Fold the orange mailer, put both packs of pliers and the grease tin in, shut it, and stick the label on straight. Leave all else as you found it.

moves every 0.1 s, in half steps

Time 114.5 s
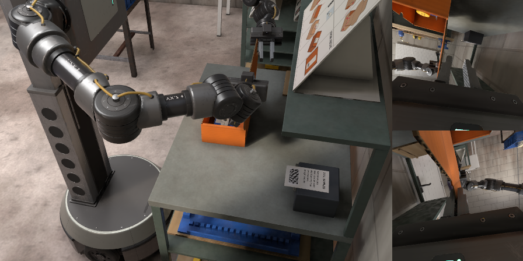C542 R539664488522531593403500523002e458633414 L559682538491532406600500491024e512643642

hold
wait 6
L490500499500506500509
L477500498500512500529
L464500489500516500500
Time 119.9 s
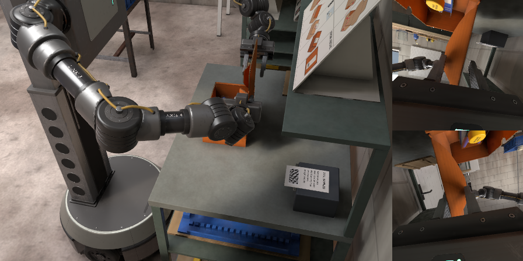C542 R536682488522531593403500523028e456641415 L545682518478531408597500476046e516644629

L499494540
L507490558501500499500
L517482567501500496471
L529462554507500487500
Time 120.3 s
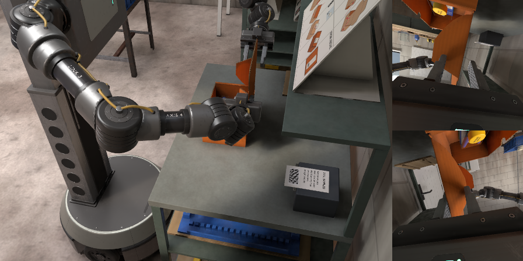C542 R536682488522531593403500523028e456642415 L547679531479533408597498477046e514642638

L538444532513498477500
L543428507517498470500
L539422487521496465500
L522432461526494466500e520416469
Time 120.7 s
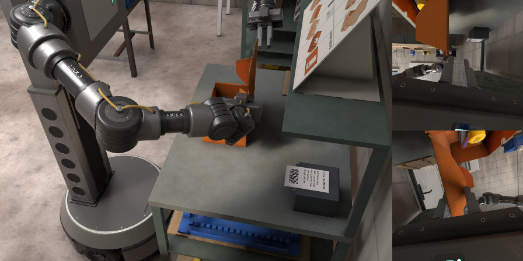C542 R536682488522531593403500523028e456642415 L556664531491549413595479478017e517627639

L505448439528492469500e523418451
L491464427529492475500e520428434
L484470426527492479500e517440426
L485484451518494487500
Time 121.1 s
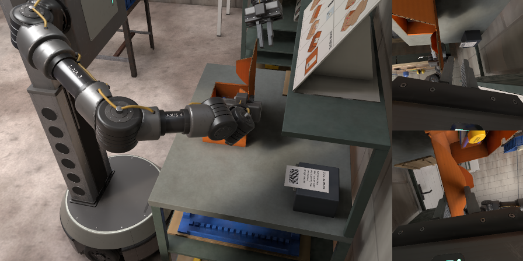C542 R536682488522531593403500523028e456642415 L554656516505565424592467477017e521612626

L492492479508496494500
hold
hold
hold
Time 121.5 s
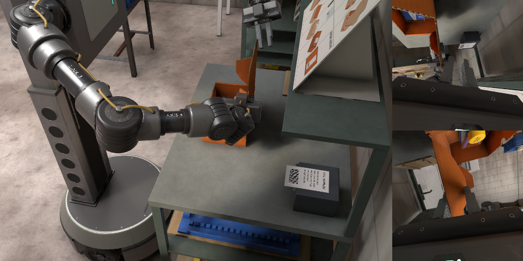C542 R536682488522531593403500523028e456642415 L553656515507567426591466478017e521609623

hold
R503498500500500500490
R507498498500500500490 L499500499500500500503
R513498498500502500490 L493500490504498501500
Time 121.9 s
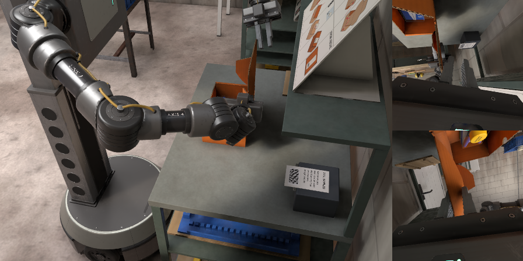C542 R537682488522531593403500523018e457641415 L553656515507567426592466478020e522609623

R514500499500500500491 L482498481510496504519
R510500498500500500482 L469502469519494509500
R506500497 L460510463525494515523
L462522462525496520500
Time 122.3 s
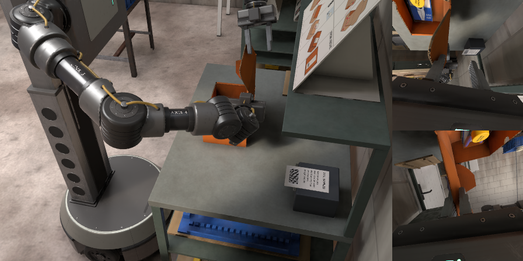C542 R538682488521531593402500522008e459641417 L547657509504577437595477478056e522604612

L468534467525496523512
L470546470524498525500
L473552473522498523494
L476546478516498515500
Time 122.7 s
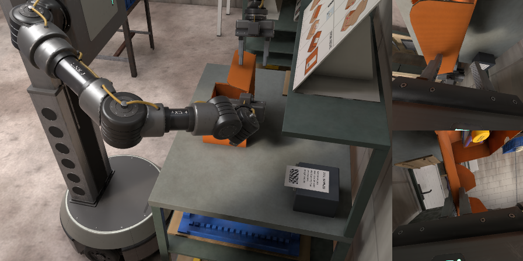C542 R538682487521531593402500521008e459640417 L542665503491587451597497477061e521603595

L477536484509498508487
L478528491506498503500
L481524494504498501500
L487518496
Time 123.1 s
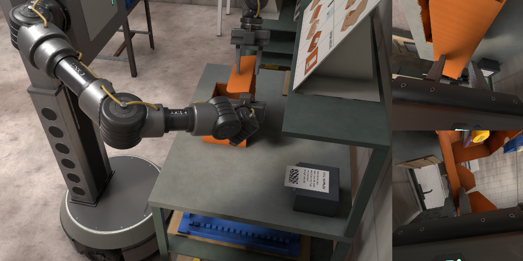C542 R539682487521531593403500522008e459641417 L538670501490588454597500478048e520605590

R504500501500502500538 L493512499501500501500
R501500501
R500500500
R494500495
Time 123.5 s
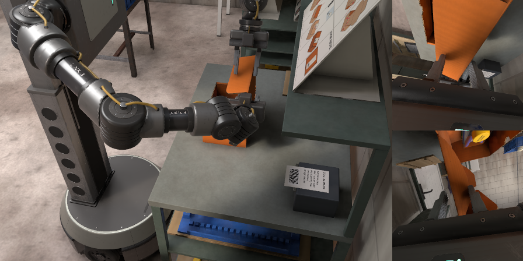C542 R539682487522531593403500523046e458641417 L537671501489588455597501478048e520605590

R491498486
R484496467
R477494449499502501460
R472498439494500503460
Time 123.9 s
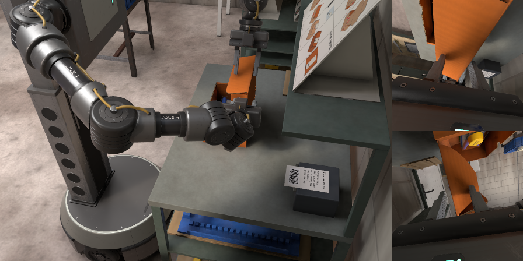C542 R534681479523532592403500524045e454640412 L537671501489588455597501478048e520605590

R469502442485500505460
R460516461468498508461
R451528479451498512500
R448538498441498514500
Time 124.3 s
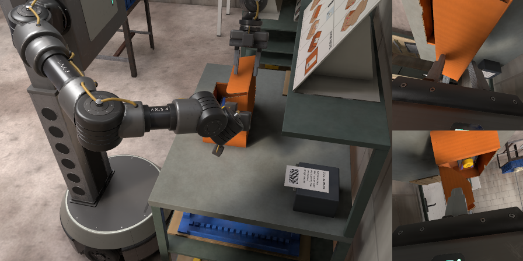C542 R525685472519557580403500523000e450631406 L537671501489589455597501478048e520605590

R448542506437498515500
R450544516437498515500
R457544523438500514500e548456533
R468546525448500512500e554468545
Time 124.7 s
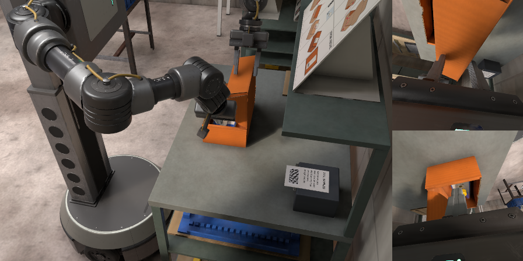C542 R515695476511588547403500523000e455621409 L537671501489588455597501478048e520605590

R480542519462500509500
R488536513479498505500
R496528507
R500524503499500501500
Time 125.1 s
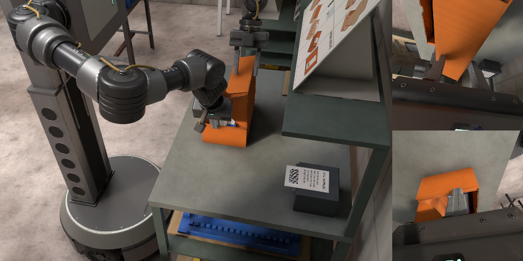C542 R513702478508593535403500522000e462621416 L537671501489588455597501478048e520605590

R501518501
R501512501
R500510500
hold
hold
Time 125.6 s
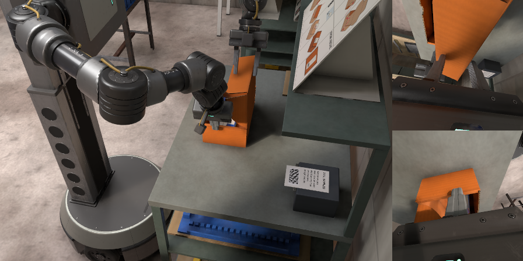C542 R513703478508593535403500522000e462622416 L537671501489588455597500478048e520605590

L494508503500500494500
L485512505498502487497
L472518507495502482500
L464524510493502478500
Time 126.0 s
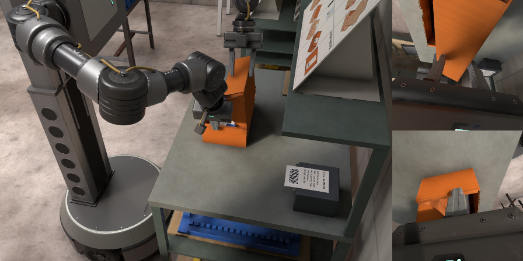C542 R513703478508593535403500522000e462622416 L533672502496588453597492477046e521607594

L461528510493500475500e506514535
L464532510493500472500
L465536508495500470500
L466540510495500470500
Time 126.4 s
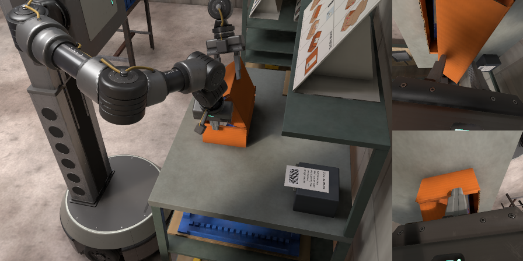C542 R513703478508593535403500522000e462622416 L524678504513585449593472478046e522610600

L471542508493502472500
L478544507493502475500
L483544506495500479500
L486544506495498482500
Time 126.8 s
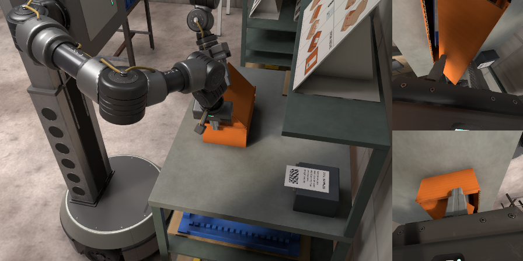C542 R513703478509593535403500523000e462622416 L518686506529578445586454479046e522618600

L489542503497500486500
L492542503500500492497
L489536503503498500509
L485534505509498505510
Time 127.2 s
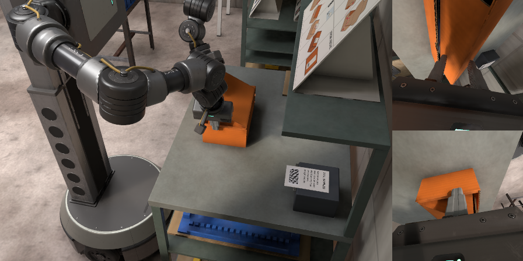C542 R513703478508593535403500523000e462622416 L515694507534576444583448480044e522625599

L479530505515494514500
L475528507519494520505e495482458
L476528505518494528500
L482526505514496532500
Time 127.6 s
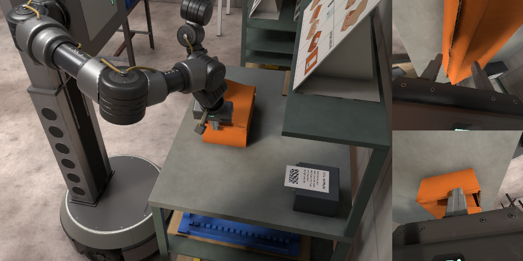C542 R513703478508593535403500522000e462622416 L510699508525585454590462478060e521623592

L489526503510500528500
L496522502505500521500
L499518501503500514500
L501512501502500507500
